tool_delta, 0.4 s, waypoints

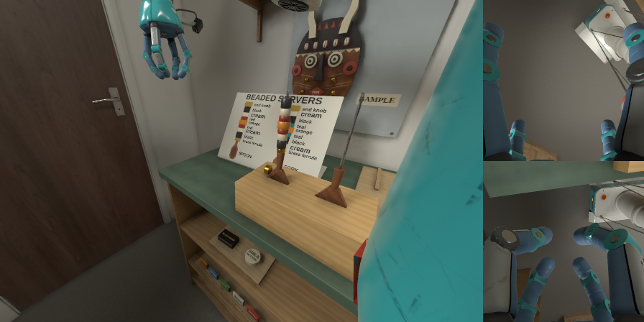R -164 -21 425, 4 100 -8, -3 -8 -100, 33, tips 0 -24 123, 22 0 123, 0 23 123, -22 0 123. L -390 -170 37, 0 100 0, 66 0 75, 126, tips 0 73 123, 73 0 123, 0 -73 123, -73 0 123. Base. Head -49 26. Camera 1103, 0 44 90, 100 0 0

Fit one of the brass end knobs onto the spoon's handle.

R587492522485503448501t500500500i501500501m500501501r499500501 L499499499500500500500 B500500500
